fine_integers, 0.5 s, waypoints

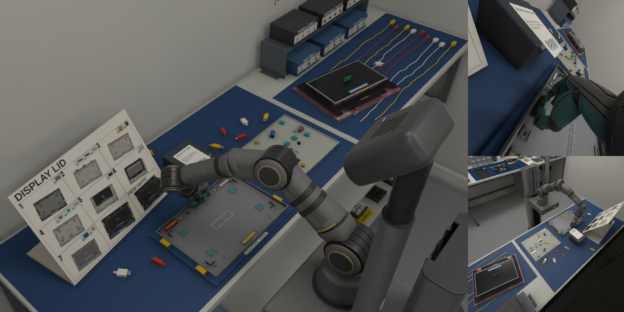R 550 23 20, 0 0 -100, 1 -100 0, 8, tips 14 22 91, 15 50 91, 5 36 61. Base. Camera -203 731 1169, 48 -55 -68, -76 -65 0
54978,2306,2042,-31380,-211,52,828,1409,2250,9056,1513,5033,9117,524,3643,6141,0,0,0

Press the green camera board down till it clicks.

54883,2229,874,-31437,-83,-38,527,1465,2585,8920,1546,4953,9009,518,3650,6176,-4,-14,-1
